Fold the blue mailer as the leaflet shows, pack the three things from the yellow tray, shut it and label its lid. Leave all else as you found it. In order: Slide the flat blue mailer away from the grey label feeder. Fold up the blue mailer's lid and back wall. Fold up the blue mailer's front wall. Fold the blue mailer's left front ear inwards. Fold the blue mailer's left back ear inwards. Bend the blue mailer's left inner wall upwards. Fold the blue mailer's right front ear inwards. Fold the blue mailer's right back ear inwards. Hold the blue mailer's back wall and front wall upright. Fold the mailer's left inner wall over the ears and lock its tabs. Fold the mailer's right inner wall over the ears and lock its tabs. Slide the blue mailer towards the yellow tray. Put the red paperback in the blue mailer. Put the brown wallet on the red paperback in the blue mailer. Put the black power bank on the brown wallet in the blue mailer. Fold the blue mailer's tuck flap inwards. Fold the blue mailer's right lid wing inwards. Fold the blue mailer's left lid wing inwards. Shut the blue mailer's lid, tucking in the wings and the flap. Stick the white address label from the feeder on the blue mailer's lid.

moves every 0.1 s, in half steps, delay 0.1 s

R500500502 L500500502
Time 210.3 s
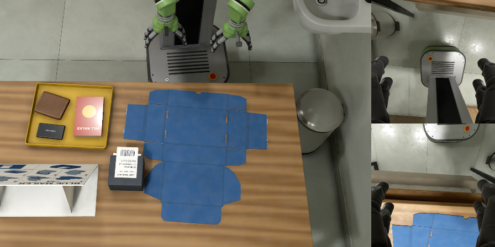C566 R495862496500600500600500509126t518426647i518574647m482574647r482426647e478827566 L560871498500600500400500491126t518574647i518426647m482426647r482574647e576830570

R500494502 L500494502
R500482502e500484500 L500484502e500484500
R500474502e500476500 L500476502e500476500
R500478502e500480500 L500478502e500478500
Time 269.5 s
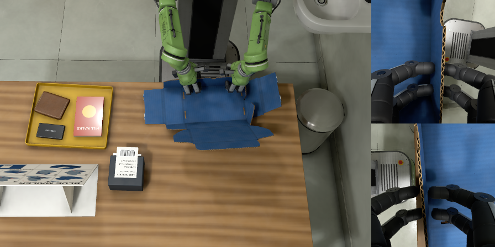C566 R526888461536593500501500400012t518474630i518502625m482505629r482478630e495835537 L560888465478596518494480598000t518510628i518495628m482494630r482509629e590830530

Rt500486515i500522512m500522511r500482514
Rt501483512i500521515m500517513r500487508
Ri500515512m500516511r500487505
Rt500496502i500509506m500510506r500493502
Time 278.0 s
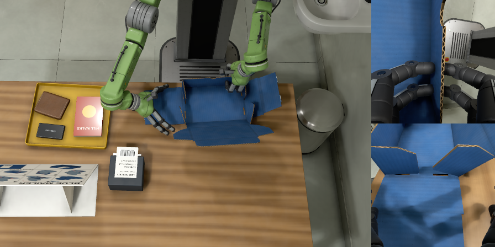C566 R499888434579560510513500401126t518408635i518593636m482593636r482407636e475826497 L560888465478596518494480598000t518510629i518495629m482494630r482509630e590830530

Rt500497495
Rt500499498
R504500501t500499499
R530510496501496496500
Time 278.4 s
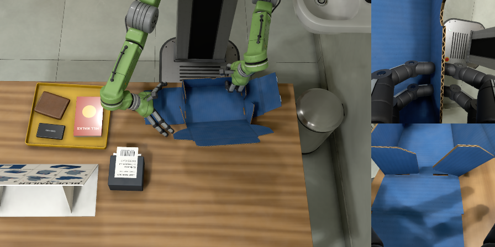C566 R499888434579560510513500401126t518401628i518601630m482600630r482399629e475826497 L560888465478596518494480598000t518510629i518495629m482494630r482509630e590830530

R559520490502494489500
R572518493500494492500
R570506502
R544500515500496500500r500499499
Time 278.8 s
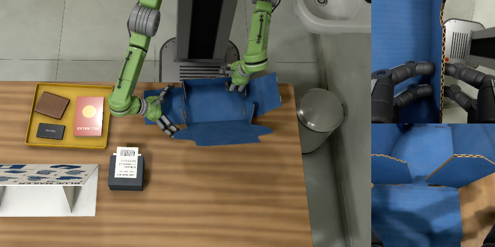C566 R507890433582556513516500401126t518399627i518601630m482600630r482399629e478826493 L560888465478596518494480598000t518510629i518495629m482494630r482509630e590830530

R514498528500494500500
R497498533500492498500
R493500534500490498500i500502499r500498499
R492498532500488498500r500498498
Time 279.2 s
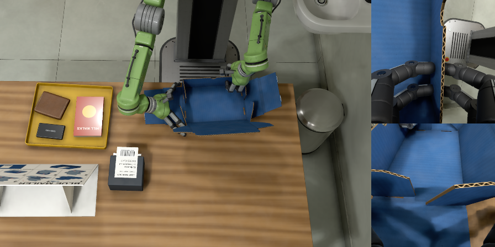C566 R514891437581556517520500402126t518399627i518601629m482600630r482399629e481828496 L560888466478596518494480598000t518510629i518495629m482494630r482509630e590830530

R494496532501488496500
R499496523502496491500r500501500
R505496513502506489500i500497503
R509496506502512489500i500496504r500498499
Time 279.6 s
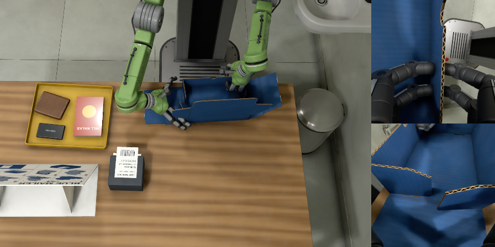C566 R513890443582553522526500403126t518399627i518606626m482600630r482399630e481828498 L560888466478596518494480598000t518510629i518495629m482494630r482509630e590830530

R509496504502514489500i500495504
R509496502501514494500i500495504
R507496503500510498500i500495503
R505496503500506500500
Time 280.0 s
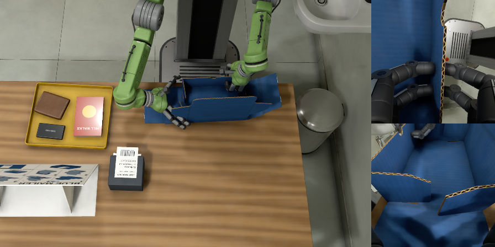C566 R514890443587547515517500402126t518399627i518603628m482600630r482397629e481830502 L560888465478596518494480598000t518511629i518495629m482494630r482509630e590830530

hold
hold
Ri500502499
Rt500504505i500497503m500496504r500504504
Rt500513512i500497503m500492507r500512509
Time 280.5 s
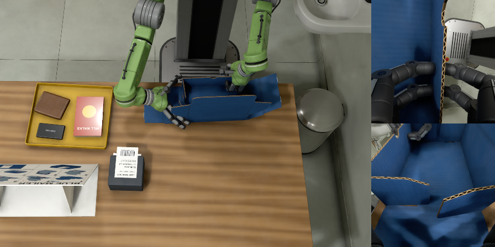C566 R515889443587547512513500401126t518399627i518599630m482600630r482397629e481830504 L560888465478596518494480598000t518511629i518496629m482494630r482509630e590830530

Rt500519514i500497504m500490508r500513510
Rt500517512i500491507m500488508r500513509
Rt500512507i500486509m500487508r500513508
Rt500512507m500489507r500510506
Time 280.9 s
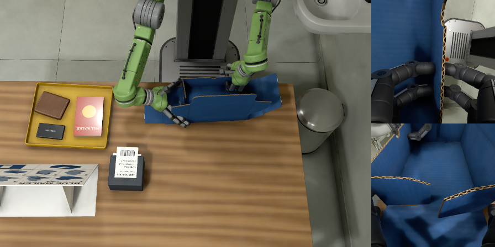C566 R515889443587547512513500401126t518414640i518601631m482590638r482410639e481830504 L560888465478596518494480598000t518511629i518495629m482494630r482509630e590830530

Rt501510505m500488506r500507503
R504500501i500496503m500486507r500506502
Rr500506502
Rr500509504
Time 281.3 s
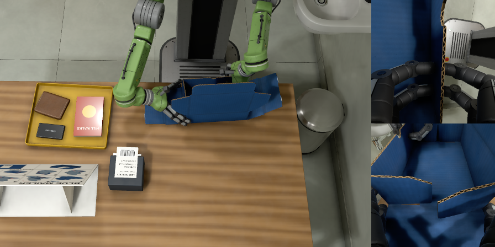C566 R514889443587547512514500401126t519416642i518593636m482587641r482418643e481830504 L560888465478596518494480598000t518511629i518495629m482494630r482509630e590830530

Ri500495503r500512505
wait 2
R502502502
R500502502
Rr500501501
R500502502r500502502
Rr500503503 Lt501492497i500519484
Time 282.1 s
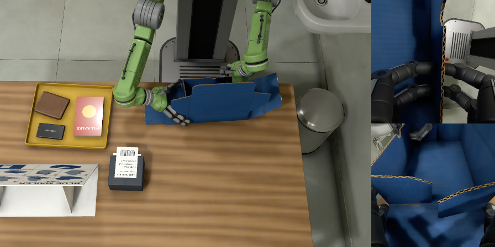C566 R514889443587547512514500401126t519416642i518592636m482587641r482420643e481830503 L560888465477596518494480598000t518511629i518495629m482494630r482509630e590830530

Rr500505503
Ri500494503r500508503
Ri500493504r500503501
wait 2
Lt500496498i500510492m500511491r500489494
Lt499500500i500501500m500501500r500499500
Lt500501500i500499500m500499500r500501500
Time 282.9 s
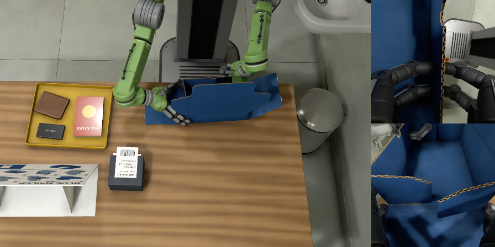C566 R514889443587547512514500401126t519415642i518591637m482586641r482418644e481830503 L560888465477596518494480598000t519511630i518495629m482494630r482509630e590830530

Lt500502500i500499500m500499500r500501500
Lt500502500i500498500m500498500r500501500
Lt500503500i500497500m500497500r500502500
Lt500508500i500488501m500488500r500509500
Lt500513501i500483501m500483500r500514500
Lt500516501i500480501m500481500r500517500
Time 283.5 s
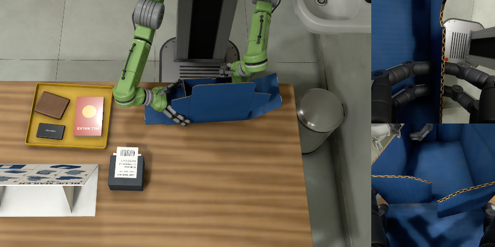C566 R514889443587547512514500401126t519415642i518591637m482586641r482418644e481830504 L560888465478596519494479598010t519516630i518490629m482489630r482514630e589829529

Lt500515506i500480506m500481506r500518506
Lt500512509i500485508m500485508r500514508
Lt500506506
Li500496503
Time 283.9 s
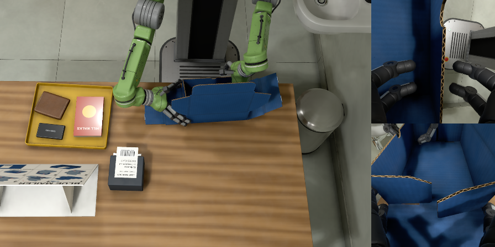C566 R514889443587547512514500401126t519415642i518591637m482586641r482418644e481830504 L560888465478596519494479598054t519536636i518466635m482466636r482535636e589829529

hold
hold
hold
hold
